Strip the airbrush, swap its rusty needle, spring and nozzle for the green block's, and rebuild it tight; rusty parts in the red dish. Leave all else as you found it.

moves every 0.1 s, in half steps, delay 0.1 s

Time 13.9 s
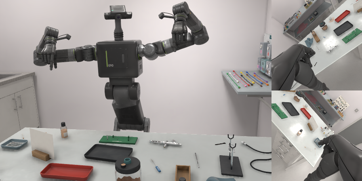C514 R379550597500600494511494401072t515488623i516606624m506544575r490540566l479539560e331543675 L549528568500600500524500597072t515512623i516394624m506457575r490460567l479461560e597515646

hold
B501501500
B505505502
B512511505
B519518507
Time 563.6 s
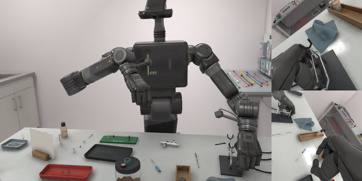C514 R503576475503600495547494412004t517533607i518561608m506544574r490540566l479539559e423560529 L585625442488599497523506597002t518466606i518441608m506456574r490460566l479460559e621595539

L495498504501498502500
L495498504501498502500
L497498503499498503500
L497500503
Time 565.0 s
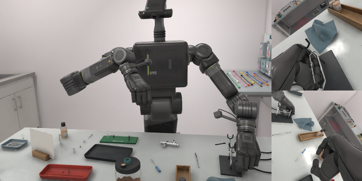C514 R503576475503600495547494412004t517533607i518561608m506544574r490540566l479539559e423560529 L584626442487599496521506597000t518461606i519446608m506456574r490460566l479460559e621596540

Lt499496500
Lt499498499
Lt500500498i500503498m500500499r500500499
Li501503498m500500498r500500498l500500499
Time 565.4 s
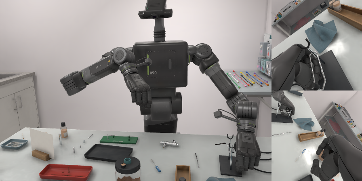C514 R503576475503600495547494412004t517533607i518561608m506544574r490540566l479539559e423560529 L584626442487599496521506597000t517460607i519447609m506457574r490460566l479460559e621596540

Lt501499499i501504498l500500498
Lm500500498r500500498
Li500502499
hold
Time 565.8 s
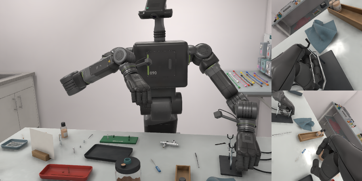C514 R503576475503600495547494412004t517533607i518561608m506544574r490540566l479539559e423560529 L584626442487599496521506597000t517462606i519449608m506457572r490460564l478460558e621596540

Lm500500499
Ll501500499
hold
hold
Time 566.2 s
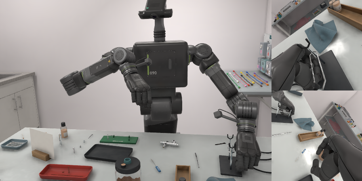C514 R503576475503600495547494412004t517533607i518561608m506544574r490540566l479539559e423560529 L584626442487599496521506597000t518462606i519449608m506456570r490460563l479460557e621596540

hold
L501496502
L501494502
L503492501
hold
L501494502
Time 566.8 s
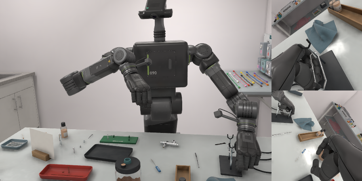C514 R503576475503600495547494412004t517533607i518561608m506544574r490540566l479539559e423560529 L584625442487599496521506597000t518462606i519449608m506456570r490460563l479460556e621596539

hold
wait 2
L501498502
L503498501
L504498500
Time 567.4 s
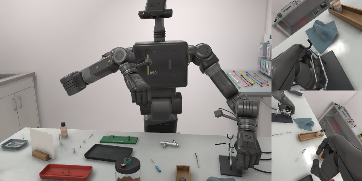C514 R503576475503600495547494412004t517533607i518561608m506544574r490540566l479539559e423560529 L584625442487599496521506597000t518462606i519449608m506456570r490460563l479460556e621596539

L506496499
L506496499
L504498500
hold
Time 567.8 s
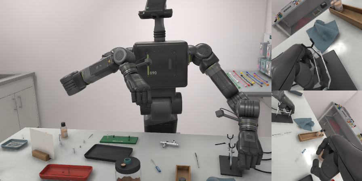C514 R503576475503600495547494412004t517533607i518561608m506544574r490540566l479539559e423560529 L585625442487599496521506597000t518462606i519449608m506456570r490460563l479460556e622596539

hold
hold
R503502501497500499500 L503496503
R504508500493496499500 L508496503
R511518500489492500500 L516494502
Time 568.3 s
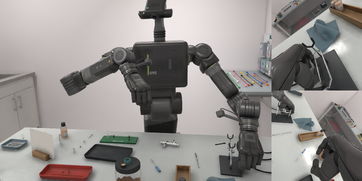C514 R503577475503600494547494412004t517533607i518561608m506544574r490540566l479539559e423560530 L586625442487599496521506597000t518462606i519449608m506456570r490460563l479460556e622595539

R514524498485488500500 L522492505
R518530496480486500500 L528492518
R520532496478484499500 L528494538
R521534497478484499500 L525494561
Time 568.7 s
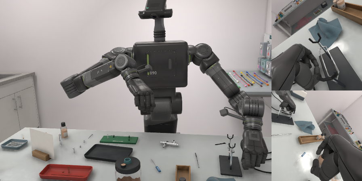C514 R506582474504599484554485417004t517533607i518561608m506544574r490540566l479539559e423564532 L590624443487599496521506597000t518462606i519449608m506456570r490460563l479460556e625595541

R520534496479484498500 L523496577
R518534496479484498500 L523498586
R517534495479484498500 L522498589
R519534494478484499500 L520498590503500501500
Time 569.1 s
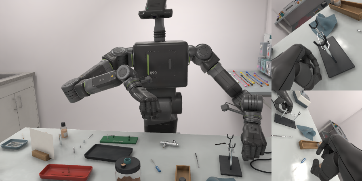C514 R511589472507595470563472427004t517533607i518561608m506544574r490540566l479539559e422570535 L595623457487599496521507597000t518462606i519449608m506456570r490460563l479460556e634597554

R519536494478482499500 L517498587
R520536496478482499500 L502498578501502497500
R517536495478484499500 L483498569500506496500
R517534495479484498500 L456498553499508494500
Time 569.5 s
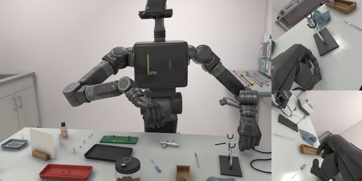C514 R515596470512589457571462441004t517533607i518561608m506544574r490540566l479539559e422576539 L598623475487599496522506597000t518462606i519449608m506456570r490460563l479460556e642596569

R516534493479484498500 L433500541499512492500
R518534492479484498500 L416500533498514490500
R518536492479484498500 L415502529498514490500
R518536492478484499500 L413500526498512490500
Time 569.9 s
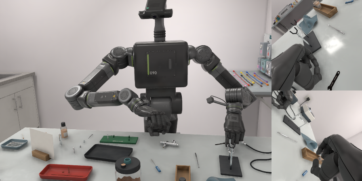C514 R519603468519582446577454456004t517533607i518561608m506544574r490540566l479539559e423581542 L586624484493600496529506595000t518462606i519449608m506456570r490460563l479460556e640598571

R517534495478484499500 L415502520499508492500
R518534496479484498500 L415502516498504496500
R515530495482486499500 L418504512
R511522495487490499500 L421502509
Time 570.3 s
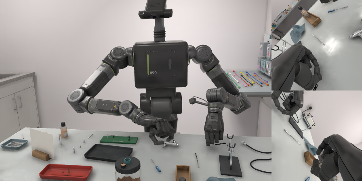C514 R524611466526573437581447473004t517533607i518561608m506544574r490540566l479539559e425586544 L569624489498600495535506593000t518461606i519449608m506456570r490460563l479460556e631605566

R507512497491494500500 L425504509
R504506498 L433502508
L445502509500502500500
L458502510
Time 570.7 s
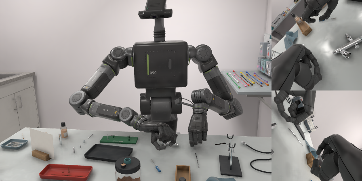C514 R525614465529568433582446481004t517533607i518561608m506544574r490540566l479539559e427588545 L553625490498600495536506593000t518461606i519449608m506456570r490460563l479460556e619610562

L468502508
L481502506
L487500506
L495500502
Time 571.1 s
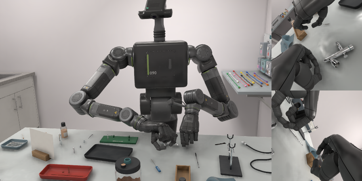C514 R525614465529568433582446480004t517533607i518561608m506544574r490540566l479539559e427588545 L546626492498600495536506593000t518461606i519449608m506456570r490460563l479460556e613612560

hold
hold
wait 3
R502498504
R503496503
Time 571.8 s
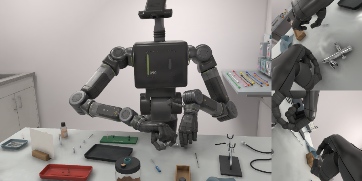C514 R525614465529568433582446480004t517533607i518561608m506544574r490540566l479539559e427588545 L545626492498600495536506593000t518461606i519449608m506456570r490460563l479460556e613612560

hold
hold
hold
L498498501
L496498500499504498500
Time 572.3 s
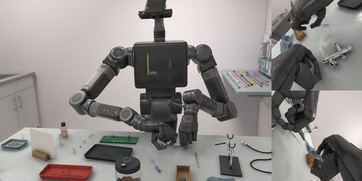C514 R526614465529568433582446480004t517533607i518561608m506544574r490540566l479539559e427588545 L545626492498600495536506593000t518461606i519449608m506456570r490460563l479460556e613612560

L490498498498508496500
L489498496498510495500
L489496496498508495500
L492496497498506496500
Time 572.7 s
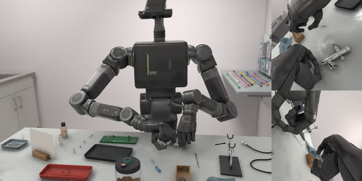C514 R526614465529568433582446480004t517533607i518561608m506544574r490540566l479539559e427588545 L544626491500600494541506591000t518461606i519449608m506456570r490460563l479460556e612612559

hold
hold
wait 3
L503498501
hold
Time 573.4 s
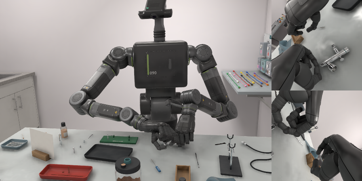C514 R526614465529568433582446480004t517533607i518561608m506544574r490540566l479539559e427588545 L543626491501600493543506590000t518461606i519449608m506456570r490460563l479460556e611611557

hold
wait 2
L498500501
L496500502
L495500504
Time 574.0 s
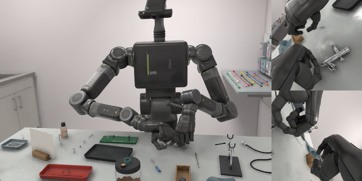C514 R526614465529568433582446480004t517533607i518561608m506544574r490540566l479539559e427588545 L543626491501600493543506590000t518461606i519449608m506456570r490460563l479460556e611611557

L495498504
L495498504
L495498502
hold
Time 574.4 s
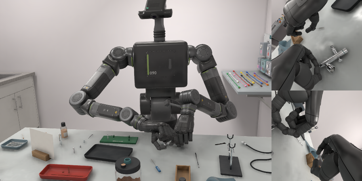C514 R526614465529568433582446480004t517533607i518561608m506544574r490540566l479539559e427588545 L542626491501600493543506590000t518461606i519449608m506456570r490460563l479460556e611612557

L499498503
L499498503
hold
hold
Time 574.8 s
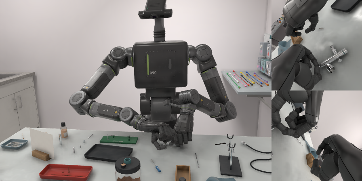C514 R526614465529568433582446480004t517533607i518561608m506544574r490540566l479539559e427588545 L541626491501600493543506590000t518461606i519449608m506456570r490460563l479460556e610612557

hold
hold
L503498501
hold
L504498500
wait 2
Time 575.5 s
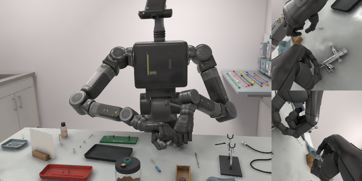C514 R526614465529568433582446480004t517533607i518561608m506544574r490540566l479539559e427588545 L542626491501600493543506590000t518461606i519449608m506456570r490460563l479460556e610612557

L502498499
hold
hold
hold
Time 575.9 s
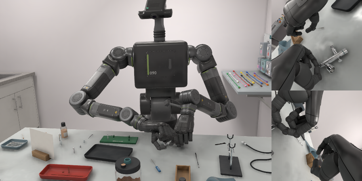C514 R526614465529568433582446480004t517533607i518561608m506544574r490540566l479539559e427588545 L542626491501600493543506590000t518461606i519449608m506456570r490460563l479460556e611612557

Lt500499499i500501499
Lt500501500i500501500
Lt500502500i499496500m500500501r500500501l500500501
Lt500508500i499490500m500500502r500500502l500500502
Lt499512500i498485500
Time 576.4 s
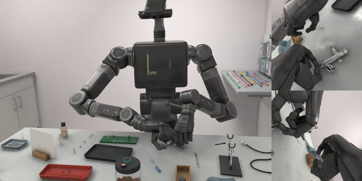C514 R526614465529568433582446480004t517533607i518561608m506544574r490540566l479539559e427588545 L542626491501600493543506590000t517463606i519447608m506457571r490460563l479460557e611612557

Lt500510500m500500502r500500502l500500502
Lt500504500m500500502
L501500502
hold
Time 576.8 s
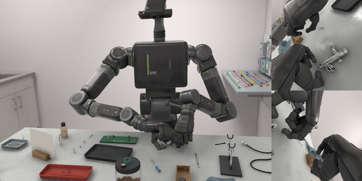C514 R526614465529568433582446480004t517533607i518561608m506544574r490540566l479539559e427588545 L542626491501600493543506590013t517473606i517433608m506457574r491460566l479461559e611612557

hold
L501498502
hold
L503496501
L504494500
L507488497
L511484495
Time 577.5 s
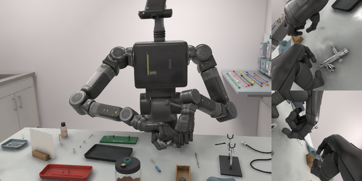C514 R526614465529568433582446480004t517533607i518561608m506544574r490540566l479539559e427588545 L542626491501600493543506590012t517472606i517433608m506457574r491460566l479460559e611612557

L511482495
L510486498
L506490499
hold
